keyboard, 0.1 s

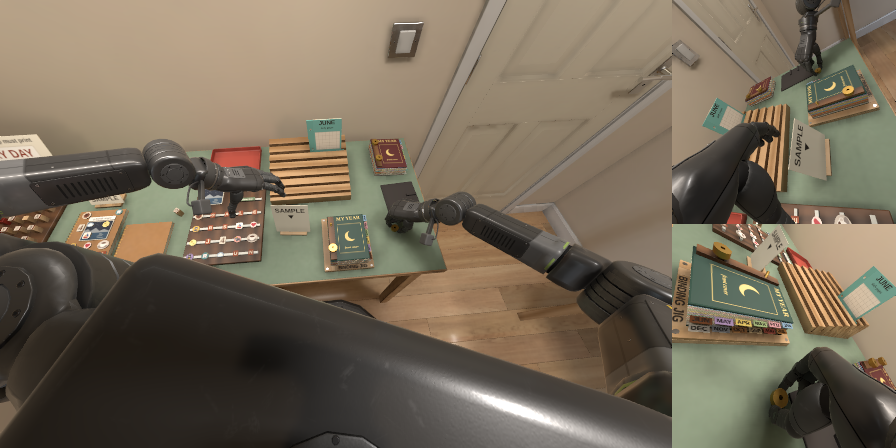R 194 654 337, -1 100 1, -82 -1 58, 11, tips 16 28 124, 16 63 126, 7 45 63, -10 43 56, -22 42 51. L -207 507 330, 0 100 0, -87 0 -50, 96, tips 15 23 117, 21 -117 118, 4 -118 119, -13 -118 115, -28 -115 94. Base. Head 17 62. Camera 669, 0 88 47, 100 0 0

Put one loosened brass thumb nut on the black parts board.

R> z2 thumb 0 -2 0
